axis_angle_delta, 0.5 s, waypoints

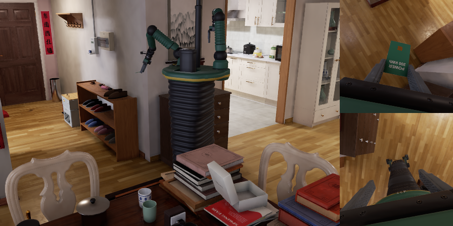R 382 -12 1517, 0 0 -100, 0 -100 0, 110. L 152 672 1217, -15 41 -90, 94 34 0, 53. Base. Camera -2492 -1229 1781, 82 49 -30, 51 -86 -1

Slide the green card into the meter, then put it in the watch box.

right position: 0.0 0.0 0.0; rotation: -0.94 -0.22 -0.27 0.1
left position: 0.0 0.0 0.0; rotation: -1.00 0.07 0.06 0.2; gripper: 4.3
base: 3.2 -5.0 3.3
